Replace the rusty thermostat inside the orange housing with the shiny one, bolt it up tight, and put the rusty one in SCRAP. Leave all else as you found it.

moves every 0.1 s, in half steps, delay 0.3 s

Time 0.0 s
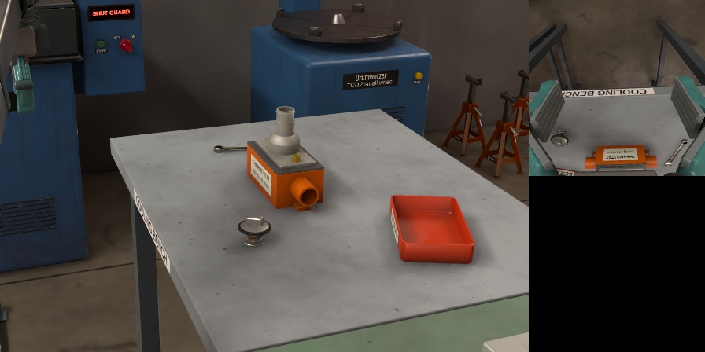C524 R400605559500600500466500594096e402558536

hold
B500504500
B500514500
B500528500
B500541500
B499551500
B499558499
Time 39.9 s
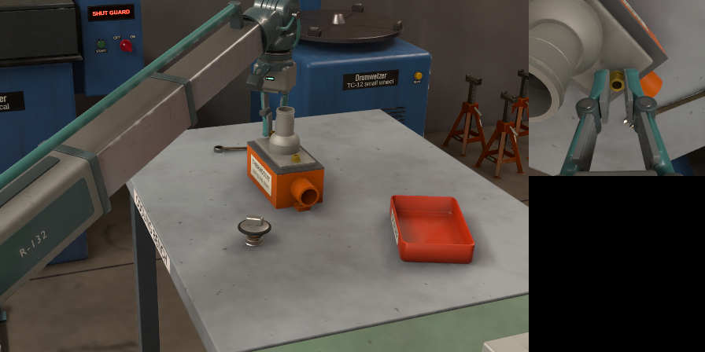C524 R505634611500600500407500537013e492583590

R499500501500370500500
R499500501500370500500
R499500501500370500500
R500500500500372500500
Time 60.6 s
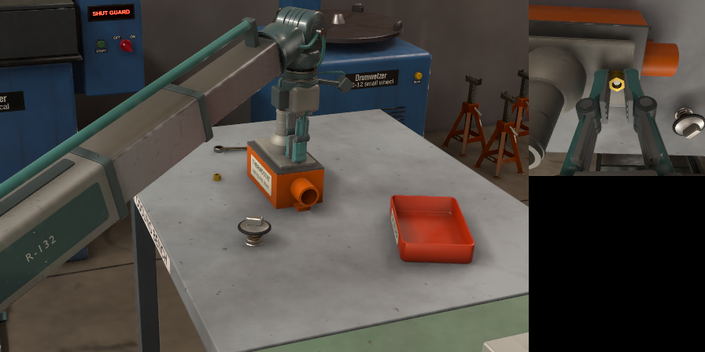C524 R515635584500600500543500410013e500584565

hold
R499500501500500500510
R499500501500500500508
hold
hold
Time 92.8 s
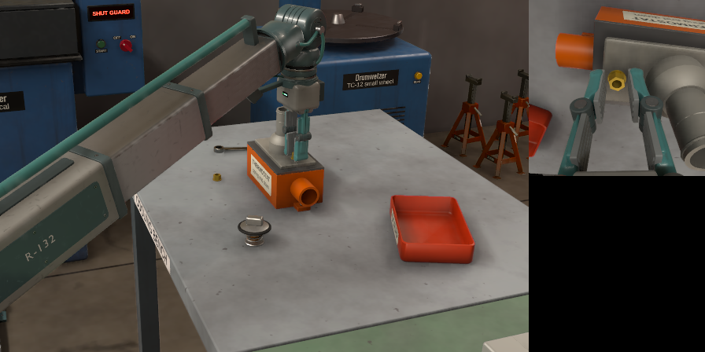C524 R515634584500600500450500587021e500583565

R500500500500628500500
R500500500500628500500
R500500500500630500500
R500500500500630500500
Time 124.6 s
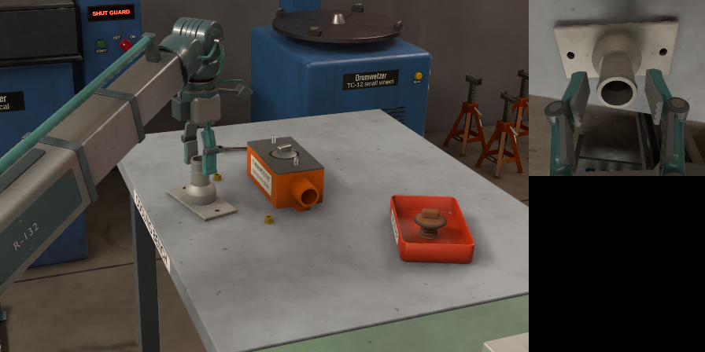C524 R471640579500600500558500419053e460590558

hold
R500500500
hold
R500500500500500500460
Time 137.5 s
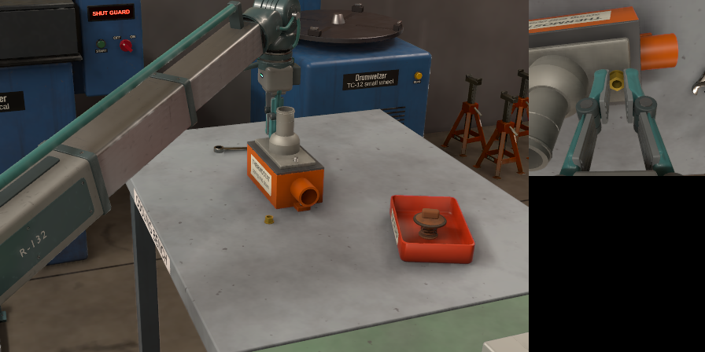C524 R505634611500600500482500598013e492583591

R500502500500630500500
R500502500500630500500
R500502500500628500500
R500502500500628500500
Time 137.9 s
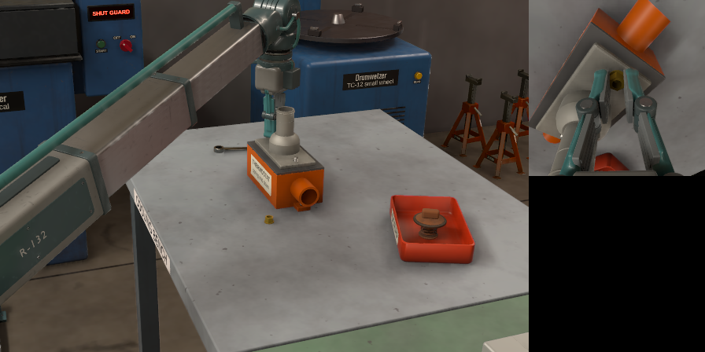C524 R505634611500600500559500581013e492583590

R500502500500622500500
R500502500500584500500
R500502500500542500500
hold
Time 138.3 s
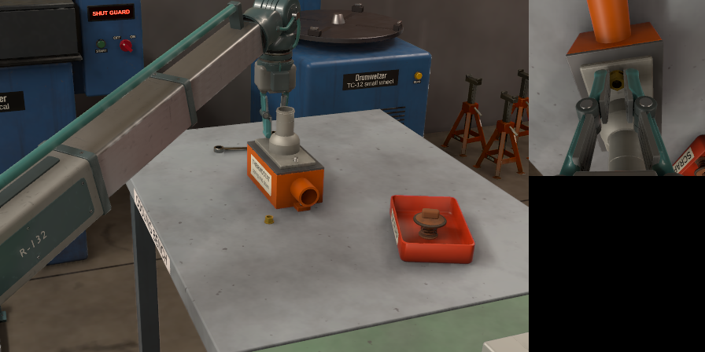C524 R505634611500600500599500514013e492583590

hold
hold
R500502500500500500510
R500502500500500500508
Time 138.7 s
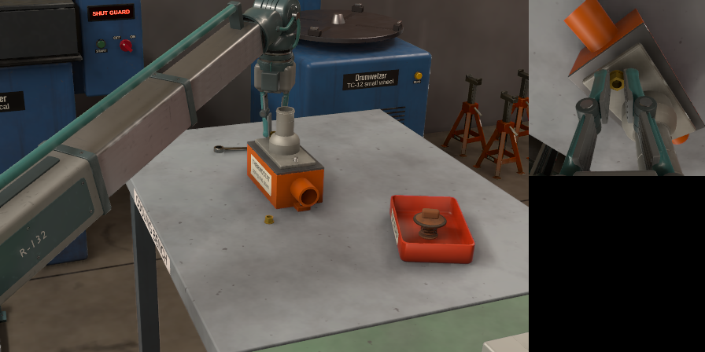C524 R505634611500600500597500477013e492583590

hold
hold
R500500500500492500500
R500500500500454500500
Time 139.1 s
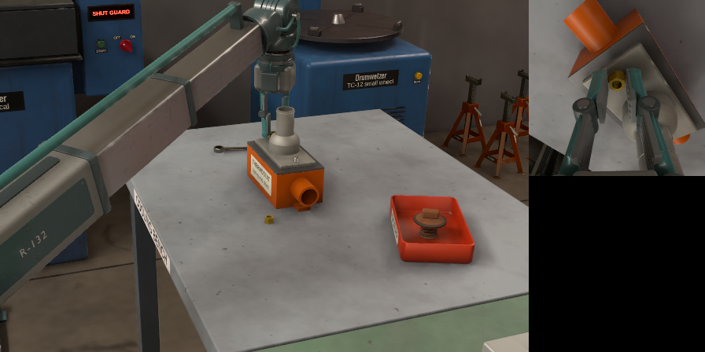C524 R505634611500600500597500476021e492583590

R500500500500412500500
R500500500500382500500
R500498500500374500500
R500498500500372500500
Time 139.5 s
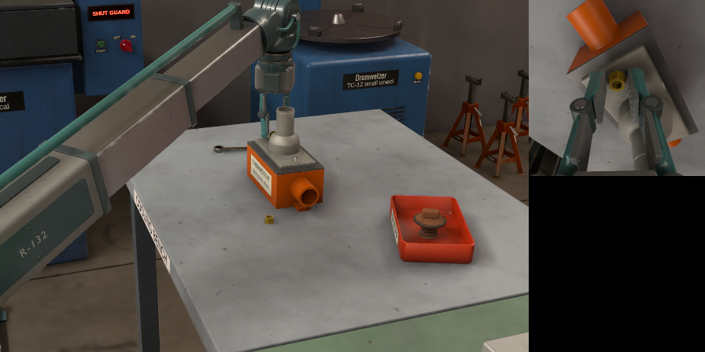C524 R505634611500600500600500492021e492583590

R500498500500372500500
R500500500500370500500
R500500500500370500500
R500500500500370500500
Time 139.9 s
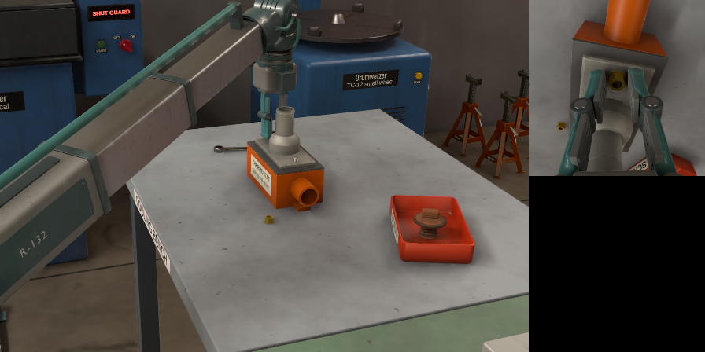C524 R505634611500600500577500564021e492583590

R500500500500372500500
R500500500500372500500
R500500500500372500500
R500500500500370500500
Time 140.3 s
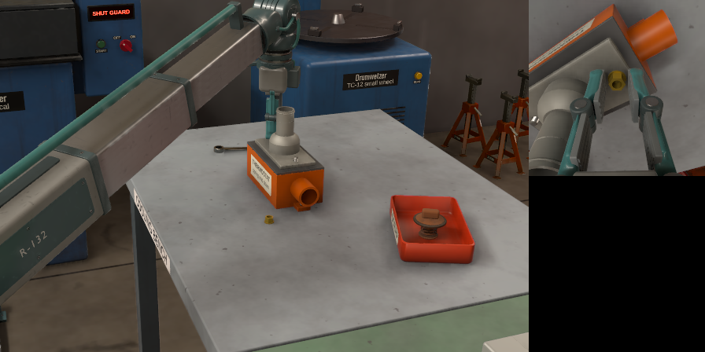C524 R505634611500600500506500600021e492583590

R500500500500370500500
R500500500500370500500
R500500500500372500500
R500498500500372500500
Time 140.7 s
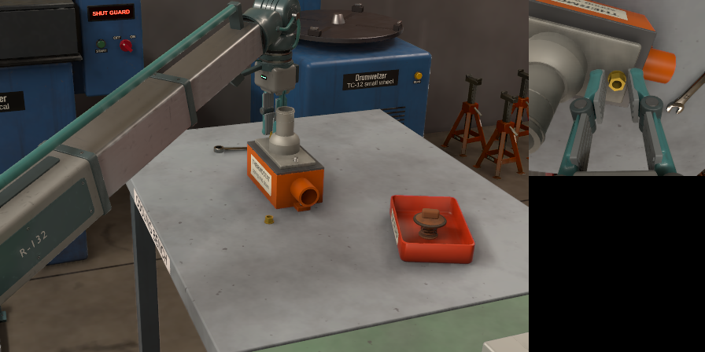C524 R505634611500600500433500574021e492583590

R500498500500372500500
R500498500500370500500
R500500500500370500500
R500500500500370500500
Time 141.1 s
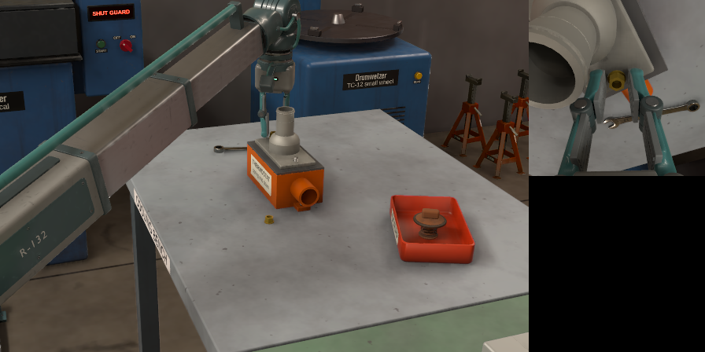C524 R505634611500600500400500503021e493583590

R500500500500372500500
R500500500500372500500
R499500501500372500500
R499500501500370500500
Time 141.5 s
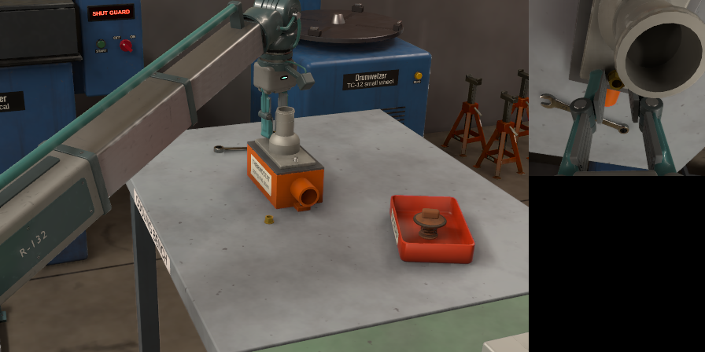C524 R505634611500600500429500430021e493583590

R500500500500378500500
R500500500500416500500
R500500500500458500500
hold
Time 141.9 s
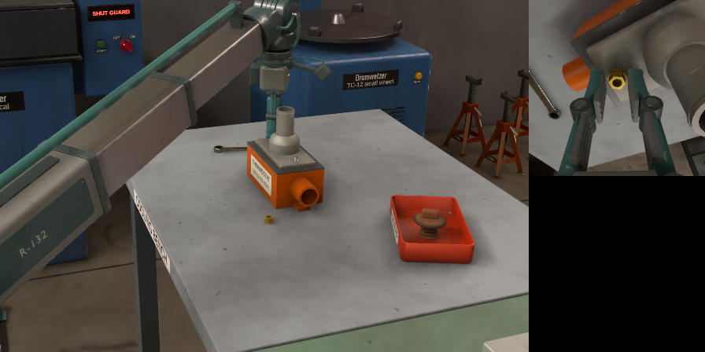C524 R505634612500600500501500400021e492583591

hold
hold
R500500500500500500479
hold
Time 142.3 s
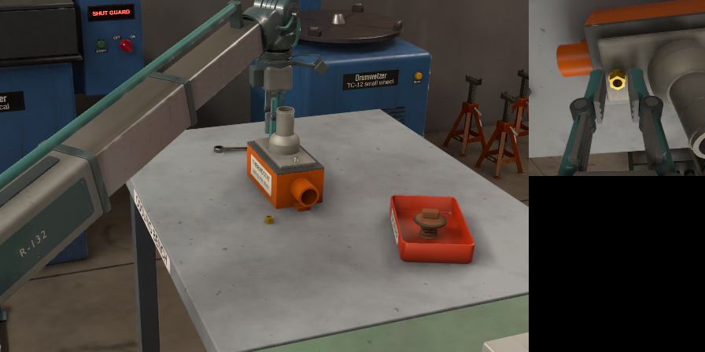C524 R505634612500600499529500404021e492583591

hold
hold
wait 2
R500500500501508499500
R500500500501546499500
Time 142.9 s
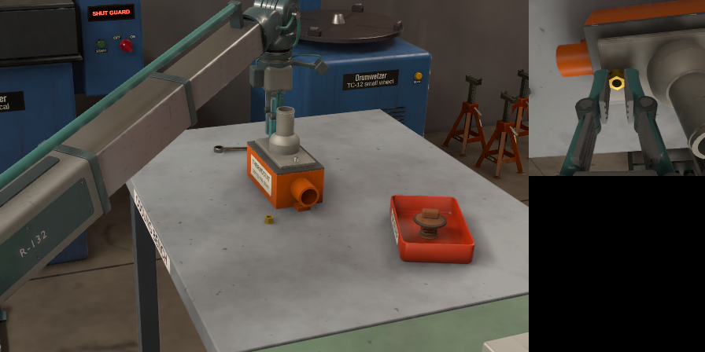C524 R505634611500600499529499404013e492583591

R500500500500588500500
R500500500500616500500
R500500500500626500500
R500500500500628500500
